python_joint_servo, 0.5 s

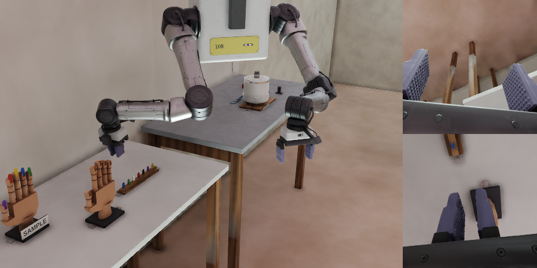R joints 51 -8 99 108 -60 -96 121, 255 -511 993, -14 15 -98, 71 71 1, 18. L joints 48 9 -51 73 40 -101 45, 576 53 1051, 0 0 -100, 0 -100 0, 94. Torso joints 563. Camera 1875 -636 1719, -89 25 -38, 27 96 0
right.servo_j([0.899, -0.133, 1.723, 1.880, -1.042, -1.684, 2.114])
right.gripper.move(0.018)
left.servo_j([0.838, 0.149, -0.882, 1.283, 0.707, -1.764, 0.780])
left.gripper.move(0.094)
torso.move(0.563)

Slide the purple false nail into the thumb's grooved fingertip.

right.servo_j([0.760, -0.272, 1.908, 2.024, -0.821, -1.601, 2.001])
